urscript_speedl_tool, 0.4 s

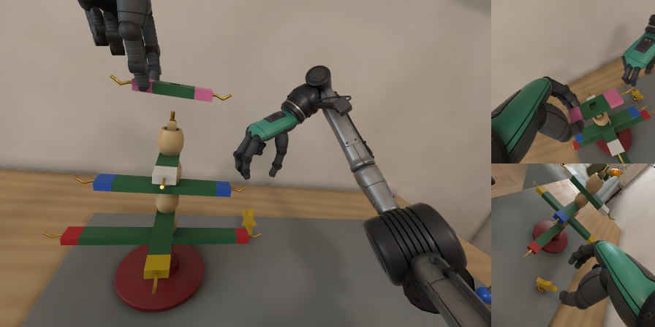R 67 196 456, 0 100 0, -93 0 -38, 51, tips 15 14 125, 24 80 126, 6 80 126, -10 40 66, -22 39 59. L -126 32 316, 20 98 6, 23 2 -97, 24, tips 15 -26 124, 23 -64 125, 7 -65 126, -10 -43 56, -22 -42 51. Base. Head -31 5. Camera 388, 7 37 93, 98 -18 0

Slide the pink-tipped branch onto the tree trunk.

speedl(in_tool([0.000, 0.000, 0.000, 0.00, 0.00, 0.00]), a=5) # right
rq_move(120) # right
set_thumb([0.000, 0.000, 0.000]) # right
set_index([0.000, 0.000, 0.000]) # right
set_middle([0.000, 0.000, 0.000]) # right
set_ring([0.000, 0.000, 0.000]) # right
set_little([0.000, 0.000, 0.000]) # right
speedl(in_tool([-0.016, -0.001, 0.070, 0.00, 0.01, 0.00]), a=5) # left
rq_move(232) # left
set_thumb([0.000, 0.000, 0.000]) # left
set_index([0.000, 0.000, 0.000]) # left
set_middle([0.000, 0.000, 0.000]) # left
set_ring([0.000, 0.000, 0.000]) # left
set_little([0.000, 0.000, 0.000]) # left
set_base([0.000, 0.000, 0.000])
set_head([0.00, 0.00])
